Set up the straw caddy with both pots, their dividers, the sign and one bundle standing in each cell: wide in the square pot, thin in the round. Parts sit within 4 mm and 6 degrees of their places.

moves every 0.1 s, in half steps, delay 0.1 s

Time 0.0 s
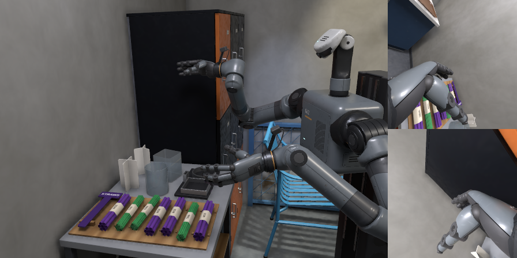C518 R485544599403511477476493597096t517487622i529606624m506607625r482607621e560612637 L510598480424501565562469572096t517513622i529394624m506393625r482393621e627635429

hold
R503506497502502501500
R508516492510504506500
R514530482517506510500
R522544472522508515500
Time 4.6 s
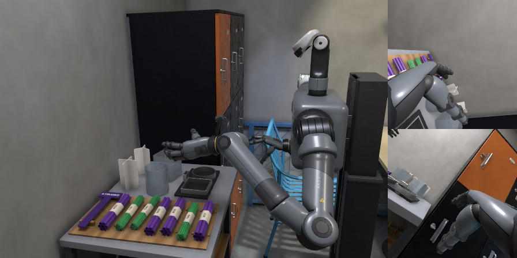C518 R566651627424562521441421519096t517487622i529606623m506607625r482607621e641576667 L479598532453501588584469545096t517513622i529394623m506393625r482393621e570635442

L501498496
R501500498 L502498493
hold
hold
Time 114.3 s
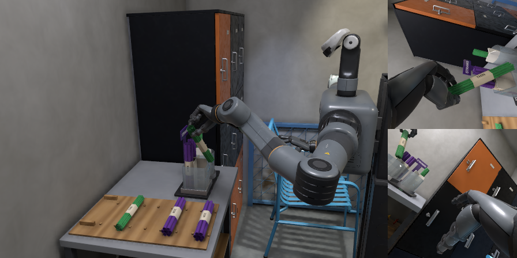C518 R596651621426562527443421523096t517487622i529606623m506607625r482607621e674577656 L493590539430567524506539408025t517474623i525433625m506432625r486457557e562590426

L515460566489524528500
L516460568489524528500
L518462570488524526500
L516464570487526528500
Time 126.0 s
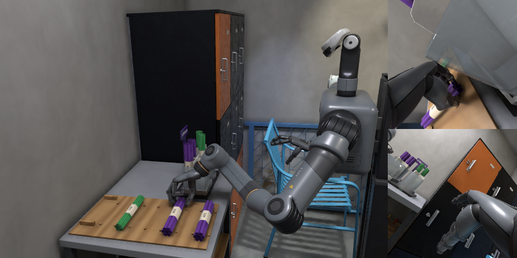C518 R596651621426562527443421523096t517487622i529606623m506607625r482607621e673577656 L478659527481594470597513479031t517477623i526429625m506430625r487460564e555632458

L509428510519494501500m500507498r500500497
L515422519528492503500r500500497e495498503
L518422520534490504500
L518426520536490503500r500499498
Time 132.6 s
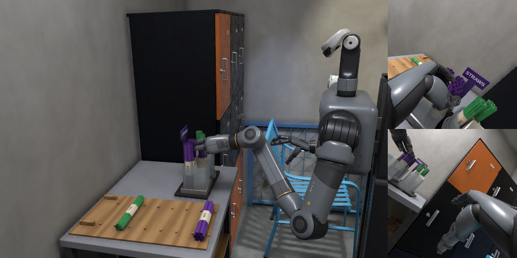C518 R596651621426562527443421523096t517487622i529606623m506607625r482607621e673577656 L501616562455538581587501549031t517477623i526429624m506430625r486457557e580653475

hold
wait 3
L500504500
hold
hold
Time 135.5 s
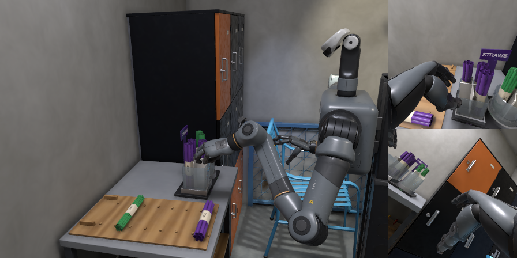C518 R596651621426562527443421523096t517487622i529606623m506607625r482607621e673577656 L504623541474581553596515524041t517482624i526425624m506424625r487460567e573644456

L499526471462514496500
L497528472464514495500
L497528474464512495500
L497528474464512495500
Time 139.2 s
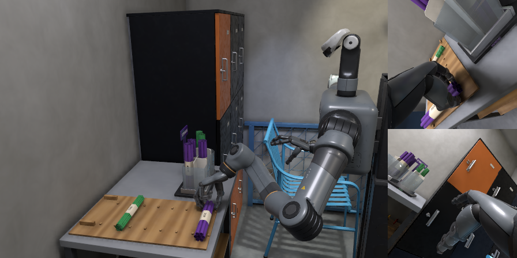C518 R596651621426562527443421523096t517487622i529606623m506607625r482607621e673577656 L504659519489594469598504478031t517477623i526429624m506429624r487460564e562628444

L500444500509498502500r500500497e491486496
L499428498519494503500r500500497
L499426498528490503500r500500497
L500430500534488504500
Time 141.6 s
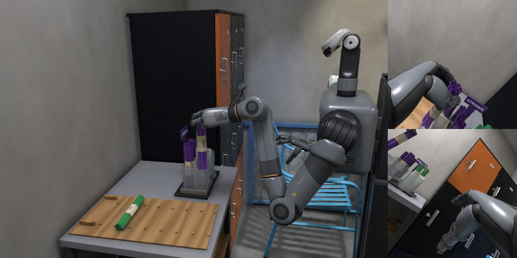C518 R596651621426562527443421523096t517487622i529606623m506607625r482607621e673577656 L500584545457543579589504545031t517477623i526429624m506429624r487458557e566648489

L496486534519494503500e499498513
L497496519511496501500
L500500506
hold
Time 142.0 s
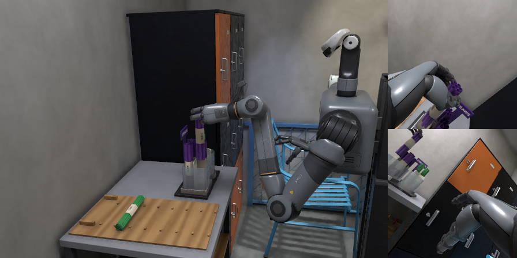C518 R596651621426562527443421523096t517487622i529606623m506607625r482607621e673577656 L499581550453533582587500549031t517477623i526429624m506429624r487458557e565647491

hold
hold
hold
L500504500498500501500
L498508501496500499500
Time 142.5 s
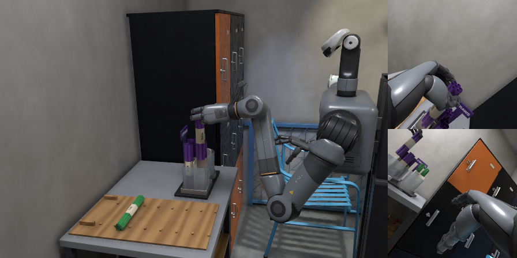C518 R596651621426562527443421523096t517487622i529606623m506607625r482607621e673577656 L499581550453533582587500549031t517477623i526429624m506429624r487458557e565647491

L498514501
L500520500
L499526504
L496530507
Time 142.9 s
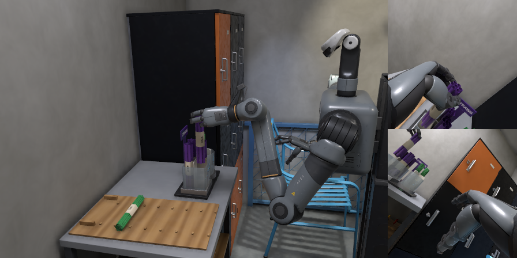C518 R596651621426562527443421523096t517487622i529606623m506607625r482607621e673577656 L499585551453535582587501549031t517477623i526429624m506429624r487458557e567648490

L496542507
L499558502
L499578498e566524452
L501590498e575522447
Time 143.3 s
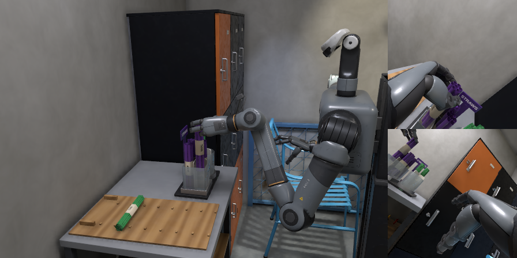C518 R596651621426562527443421523096t517487622i529606623m506607625r482607621e673577656 L498595552453535581587501549031t517477623i526429624m506429624r487458557e574652486

L501586498e571516457
L500572500e560510468
L500552500e540506479
L500530500
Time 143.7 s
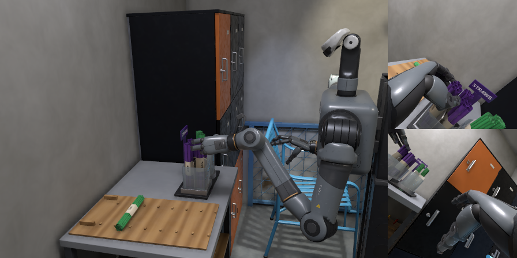C518 R596651621426562527443421523096t517487622i529606623m506607625r482607621e674577656 L498612551453535581587501549031t517477623i526429624m506429624r487458557e589655476

L500514500
L500504500
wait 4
L499498498
hold
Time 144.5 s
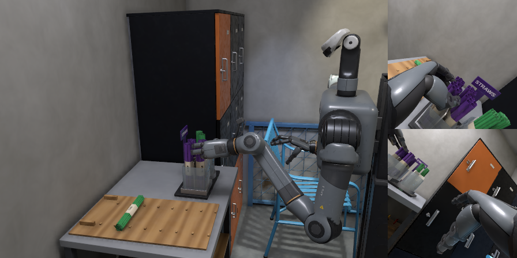C518 R596651621426562527443421523096t517487622i529606623m506607625r482607621e673577656 L498615551453535581587501549031t517477623i526429624m506429624r487458557e592656475

hold
hold
L499502502
L499504502
L501506502502500499500
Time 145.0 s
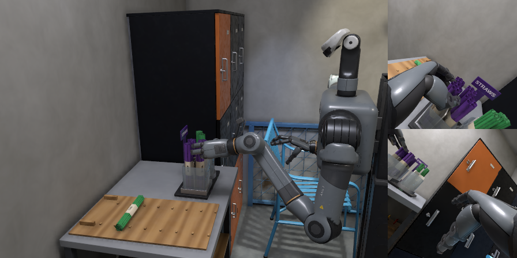C518 R596651621426562527443421523096t517487622i529606623m506607625r482607621e673577656 L498615551453535581587501549031t517477623i526429624m506429624r487458557e592656475

L500506500
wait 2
L500502500t501494499i500503499m500503499
Lt499500500i500501500m500501500
Lt500501500i500499500m500499500
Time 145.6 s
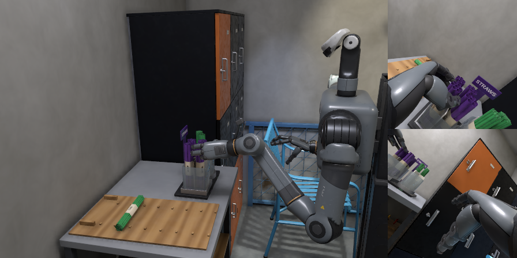C518 R596651621426562527443421523096t517487622i529606623m506607625r482607621e673577656 L498616552454534582587500549032t517477623i526429624m506429625r487458557e592656475

L500502500t500501500i500498500m500498500
Lt500502500i500497500m500497500
Lt500502500i500497500m500497500
Lt500502500
L501496498t500502500r500501505
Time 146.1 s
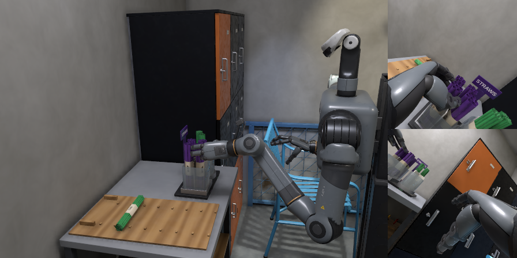C518 R596651621426562527443421523096t517487622i529606623m506607625r482607621e673577656 L498617552454534582587500549037t517480623i526426624m506426625r487458557e593656475

L508480483
L514462467r500500506
L507446457494504500500r500501505
L491442451489508499500i500499500r500501505e443484473
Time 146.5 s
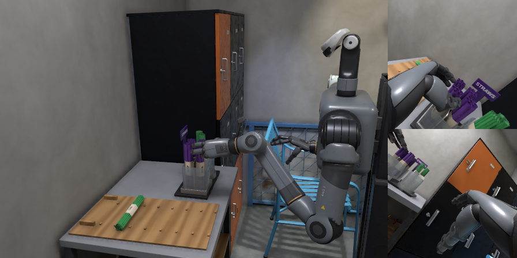C518 R596651621426562527443421523096t517487622i529606623m506607625r482607621e673577656 L500612548453534582587500549040t517481623i526425624m506425625r487459562e592656474

L458462443481516497500e431474456
L430492438474520494500e432464445
L415516437472522495500
L415530444474522494500
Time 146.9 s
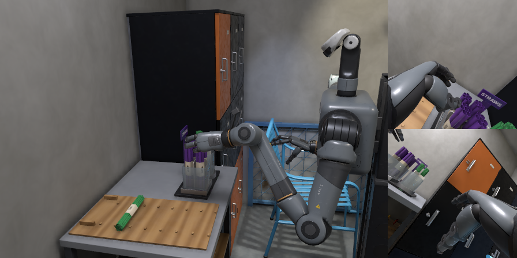C518 R596651621426562527443421523096t517487622i529606623m506607625r482607621e673577656 L492605536463546581592504540041t517482623i526424625m506425625r487460567e579650466

L416538448472522495500
L416542449472520495500
L415546450472520495500
L415550450471522493500
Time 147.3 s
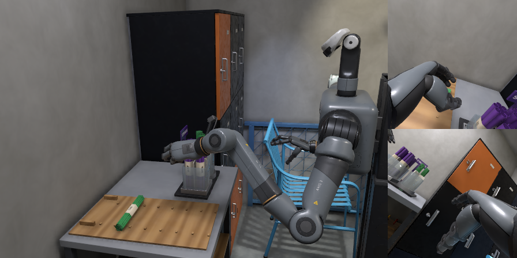C518 R596651621426562527443421523096t517487622i529606623m506607625r482607621e674577656 L475613525478563574597507523041t517482623i526424625m506425625r487460567e569641456

L417550451473522493500
L418552453474520494500
L420556455472520495500
L420556455470520495500
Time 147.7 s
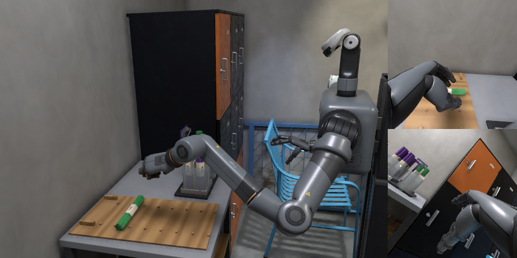C518 R596651621426562527443421523096t517487622i529606623m506607625r482607621e674577656 L457624514493578563600505505041t517482623i526424625m506425625r487460567e558631451

L418558455470520495500
L420560455472520495500
L422562456472520495500
L427562459472520495500
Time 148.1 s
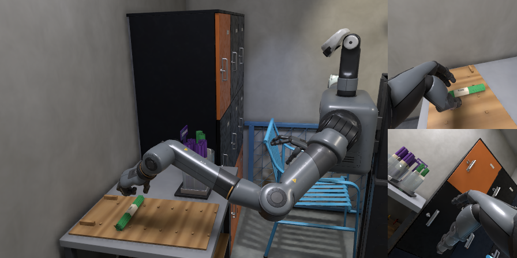C518 R596651621426562527443421523096t517487622i529606623m506607625r482607621e674577656 L440635503505589546599500488041t517482623i526424625m506425625r487460567e545619456

L446560467479514497500
L465552478487506499500
L485536489494502500500
L495514497
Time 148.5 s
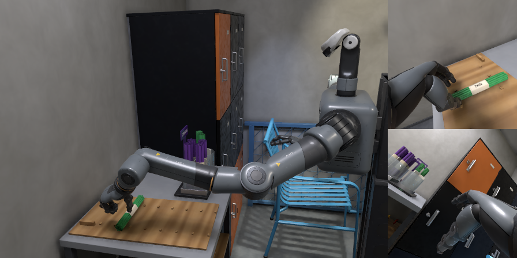C518 R596651621426562527443421523096t517487622i529606623m506607625r482607621e674577656 L429647496512594532597495478041t517482623i526424625m506425625r487460567e535609467

hold
hold
hold
hold
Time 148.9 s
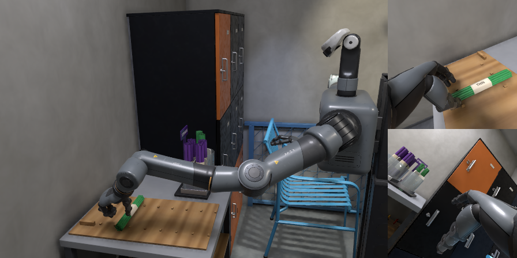C518 R596651621426562527443421523096t517487622i529606623m506607625r482607621e674577656 L428649495512594531597495478041t517482623i526424625m506425625r487460567e535609468

hold
L500502500
hold
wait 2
L502522499498498501500t500499500m500501500
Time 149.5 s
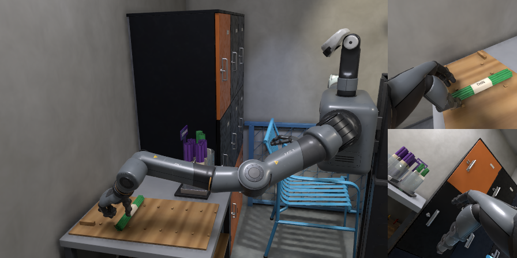C518 R596651621426562527443421523096t517487622i529606623m506607625r482607621e674577656 L428649495512594531597495478041t517482623i526424625m506425625r487460567e535609468

L504544499496498501500t500495500i500502500m500503500r500500499
L504550501t500498500r500500501
L500540500t500498500i500501500m500501500r500501500
L500522500t500493499i500504500m500504499r500500498
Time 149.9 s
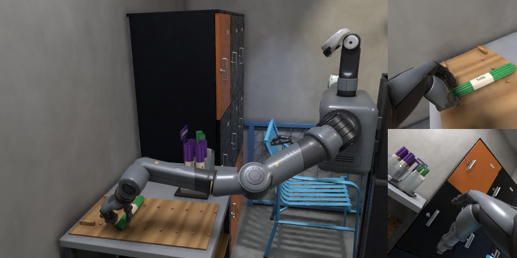C518 R596651621426562527443421523096t517487622i529606623m506607625r482607621e674577656 L429656495512595530598495479036t517479623i526426624m506427625r487460566e536611469

L500506500t500501500i500502500m500501500r500500499
Lt500501500i500501500m500499500r500500501
L500500500m500498500
Lt500498500i500502500m500503500r500500501
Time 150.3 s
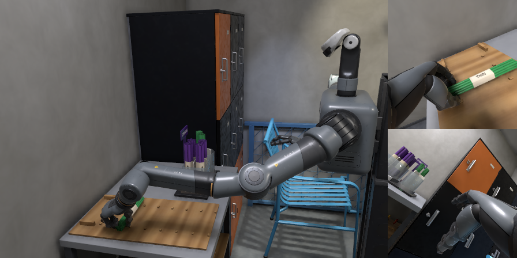C518 R596651621426562527443421523096t517487622i529606623m506607625r482607621e674577656 L428659495512595530598495479033t517477623i526428624m506429624r487460566e535612470

L500502500t500496500i500504500m500505500
Li500504500
Lt500496500i500504500m500505500
Lt500501500i500505500m500499500
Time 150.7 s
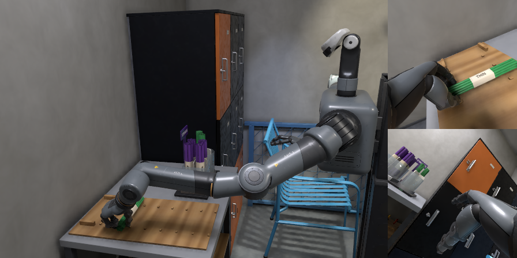C518 R596651621426562527443421523096t517487622i529606623m506607625r482607621e674577656 L428660495512595530598495479029t517476623i526431625m506431625r487460567e535612470

Lt500496499i500501499m500502499r500500499
L500502500t501491498i500503499m500503498r500500497
Lt501485497i500504499m500506498
L500496500t501487497r500500497
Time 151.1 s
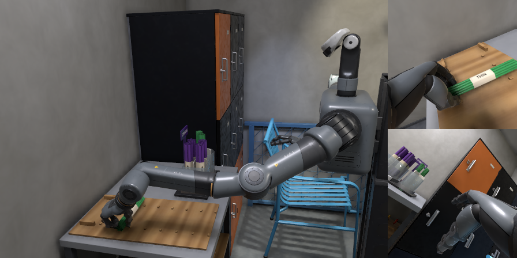C518 R596651621426562527443421523096t517487622i529606623m506607625r482607621e674577656 L428660495512595530598495479027t517476623i525432624m506432624r487460566e535612470

L500472500499500502500i500506499r500500497
L501442502497502503500m500507498r500500497
L505416505493506506500r500500497
L509398510490508511500r500500497
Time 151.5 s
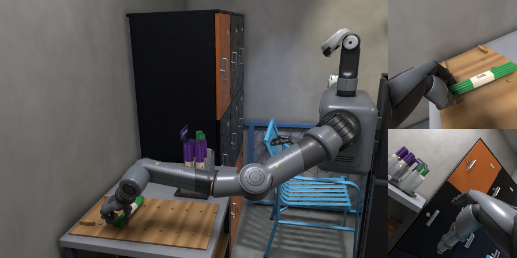C518 R596651621426562527443421523096t517487622i529606623m506607625r482607621e674577656 L428654495511595528597496478025t517474623i525432625m506432624r487460562e536611468

L517394516486512516500
L521394524482514519500r500499497
L527398530482516519500
L532402537482516519500e502482477
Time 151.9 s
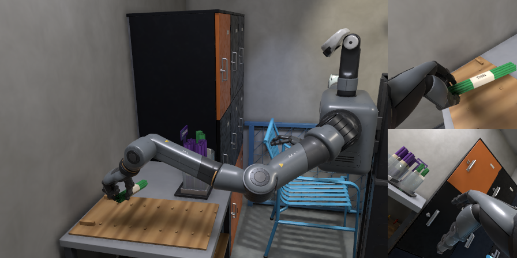C518 R596651621426562527443421523096t517487622i529606623m506607625r482607621e674577656 L431632498501598518595504471025t517474623i525432625m506433624r487460559e537609461

L538406542480516520500m500506498r500499499e501478479
L541408545480516520500
L544410550480518520500
L547416554480518520500
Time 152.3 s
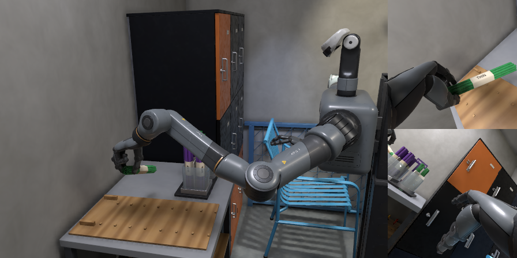C518 R596651621426562527443421523096t517487622i529606623m506607625r482607621e674577656 L438611506488599504590513458025t517474623i525432625m506433624r487458557e538605457

L550420557480516520500
L553424559480516520500
L555426562480516520500
L556428564480516520500
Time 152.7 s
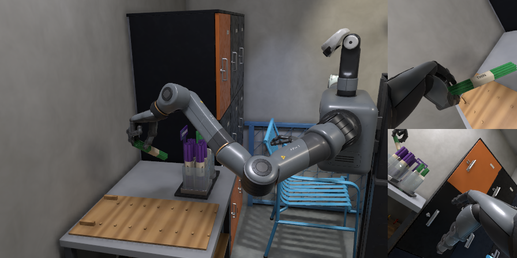C518 R596651621426562527443421523096t517487622i529606623m506607625r482607621e674577656 L448594518472596491582519445025t517474623i525432625m506433624r487458557e536601457

L556432564480516520500
L558436565480516520500
L561440567480516520500
L562440571480516520500
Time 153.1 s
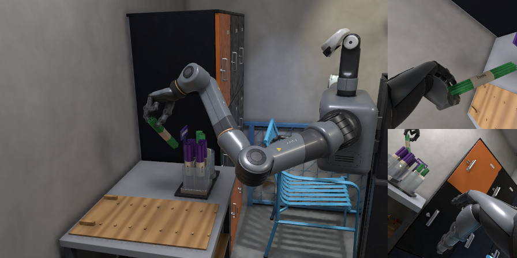C518 R596651621426562527443421523096t517487622i529606623m506607625r482607621e674577656 L460578532457588482571521433025t517474623i525432625m506433624r487458557e533595462

L564442570480516520500
L564446570480516520500
L564450570480516520500
L564452572480516520500
